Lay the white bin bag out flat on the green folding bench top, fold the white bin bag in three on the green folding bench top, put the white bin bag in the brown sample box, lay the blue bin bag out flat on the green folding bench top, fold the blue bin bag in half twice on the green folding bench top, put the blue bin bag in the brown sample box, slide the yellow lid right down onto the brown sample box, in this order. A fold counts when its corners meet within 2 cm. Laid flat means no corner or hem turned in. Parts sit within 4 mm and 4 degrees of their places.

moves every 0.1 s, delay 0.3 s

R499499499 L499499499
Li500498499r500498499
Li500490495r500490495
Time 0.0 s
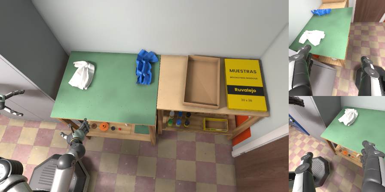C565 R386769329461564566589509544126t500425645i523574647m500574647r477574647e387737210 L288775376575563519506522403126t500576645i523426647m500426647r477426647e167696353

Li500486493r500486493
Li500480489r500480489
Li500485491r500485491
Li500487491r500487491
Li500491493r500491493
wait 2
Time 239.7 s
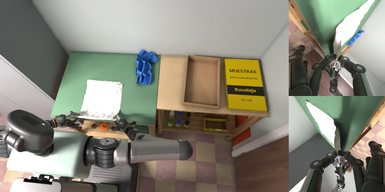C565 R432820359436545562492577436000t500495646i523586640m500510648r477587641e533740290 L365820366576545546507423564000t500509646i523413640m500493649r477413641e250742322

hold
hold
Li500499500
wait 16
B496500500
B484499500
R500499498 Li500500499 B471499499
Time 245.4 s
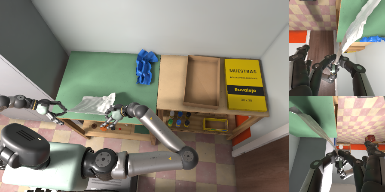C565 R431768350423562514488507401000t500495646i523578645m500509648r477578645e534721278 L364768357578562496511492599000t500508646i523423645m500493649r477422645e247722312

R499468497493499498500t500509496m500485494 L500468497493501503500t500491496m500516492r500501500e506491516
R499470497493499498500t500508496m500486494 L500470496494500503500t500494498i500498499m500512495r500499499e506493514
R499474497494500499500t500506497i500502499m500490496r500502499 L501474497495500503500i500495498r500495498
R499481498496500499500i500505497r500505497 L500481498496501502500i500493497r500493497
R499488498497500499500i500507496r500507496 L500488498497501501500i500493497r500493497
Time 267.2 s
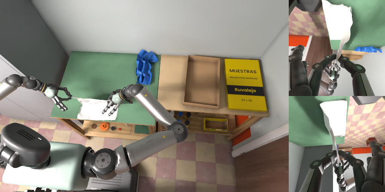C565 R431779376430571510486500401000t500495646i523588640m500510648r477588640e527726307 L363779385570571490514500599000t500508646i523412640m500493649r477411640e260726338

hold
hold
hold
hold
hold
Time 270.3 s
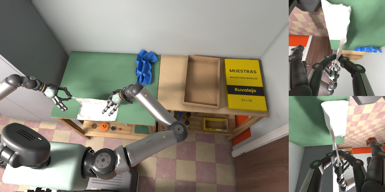C565 R431779376430571510486500401000t500495646i523588640m500510648r477588640e527726307 L363779385570571490514500599000t500508646i523412640m500493649r477411640e260726338

hold
hold
hold
hold
hold
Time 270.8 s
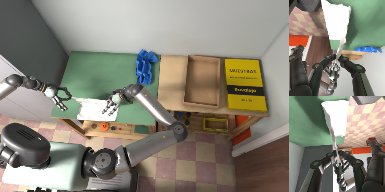C565 R431779376430571510486500401000t500495646i523588640m500510648r477588640e527726307 L363779385570571490514500599000t500508646i523412640m500493649r477411640e260726338

hold
hold
hold
hold
hold
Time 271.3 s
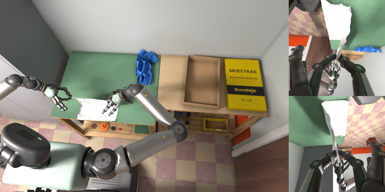C565 R431779376430571510486500401000t500495646i523588640m500510648r477588640e527726307 L363779385570571490514500599000t500508646i523412640m500493649r477411640e260726338

hold
hold
hold
hold
hold
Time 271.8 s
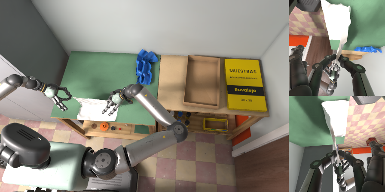C565 R431779376430571510486500401000t500495646i523588640m500510648r477588640e527726307 L363779385570571490514500599000t500508646i523412640m500493649r477411640e260726338

hold
hold
hold
hold
hold
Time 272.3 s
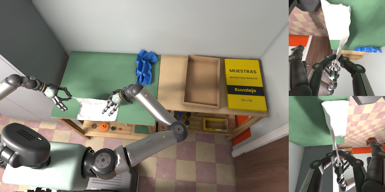C565 R431779376430571510486500401000t500495646i523588640m500510648r477588640e527726307 L363779385570571490514500599000t500508646i523412640m500493649r477411640e260726338

hold
hold
hold
hold
hold
hold
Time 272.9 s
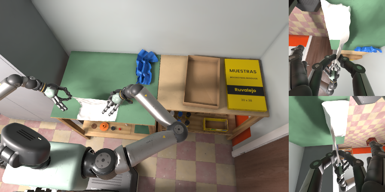C565 R431779376430571510486500401000t500495646i523588640m500510648r477588640e527726307 L363779385570571490514500599000t500508646i523412640m500493649r477411640e260726338

hold
hold
hold
hold
hold
hold
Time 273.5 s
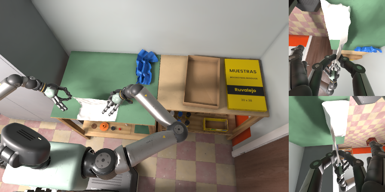C565 R431779376430571510486500401000t500495646i523588640m500510648r477588640e527726307 L363779385570571490514500599000t500508646i523412640m500493649r477411640e260726338

hold
hold
R500499499 L499499500
R501498503 L500499503
R501498508 L501498506
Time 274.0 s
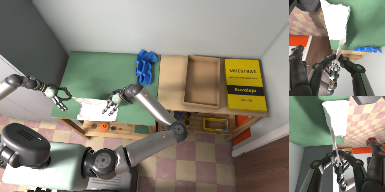C565 R431779376430571510486500401000t500495646i523588640m500510648r477588640e527726307 L363779385570571490514500599000t500509646i523412640m500493649r477411640e260726338

R501497515 L501498513
R502497521500499500500 L501497520500499500500
R503496526 L502496525
R503497529500499500500e487496522 L502496527500499500500
R503498529e487494523 L503498527
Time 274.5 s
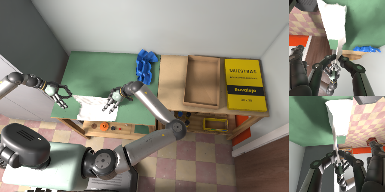C565 R431778381430571510486500401000t500495646i523588640m500510648r477588640e526725310 L364779390570571490514500599000t500509646i523412640m500493649r477411640e262726340

R503498528 L503498527
R503499527 L503499526
R503499526 L503500526
R503500526 L504500526
R503500524 L503500524501499501500
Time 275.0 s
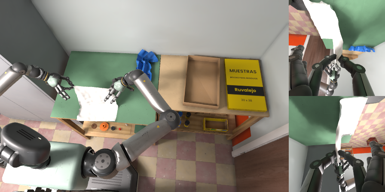C565 R433778397430571508488500401000t500495646i523588640m500510648r477588640e519724322 L365778405570570491513500599000t500509646i523412640m500493649r477411640e270725349

R503499517 L502500516
R501498508 L501498508
R500497499 L500497500
R499497494 L500497494
R499498494 L499498493
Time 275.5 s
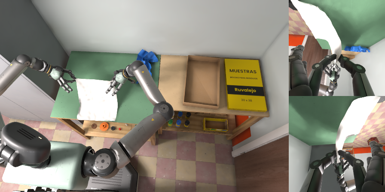C565 R434778409430571508488500401000t500495646i523588640m500510648r477588640e512722331 L366778418570571492512500599000t500509646i523412640m500493649r477411640e279723357

R499498495 L499498495
hold
L500499498
hold
hold
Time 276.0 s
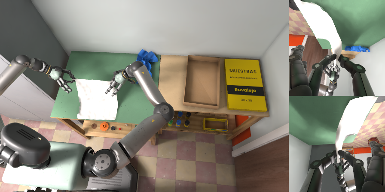C565 R434777408430571509488500401000t500495646i523588640m500510648r477588640e513722330 L366777416570571492512499599000t500509646i523412640m500493649r477411640e279723356

R500499498
hold
hold
hold
hold
hold
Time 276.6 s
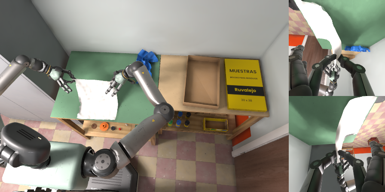C565 R434777408430571509488500401000t500495646i523588640m500510648r477588640e513722330 L366777416570571492512500599000t500509646i523412640m500493649r477411640e278723356

hold
hold
hold
hold
hold
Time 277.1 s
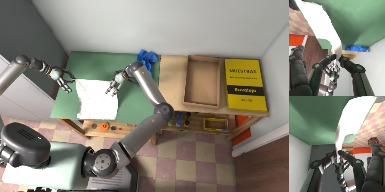C565 R434777408430571509488500401000t500495646i523588640m500510648r477588640e513722330 L366777416570571492512500599000t500509646i523412640m500493649r477411640e278723356

hold
hold
hold
hold
hold
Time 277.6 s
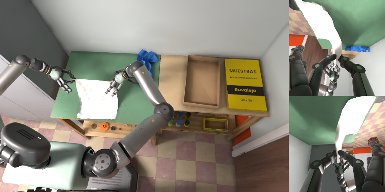C565 R434777408430571509488500401000t500495646i523588640m500510648r477588640e513722330 L366777416570571492512500599000t500508646i523412640m500493649r477411640e278723356

hold
hold
hold
hold
hold
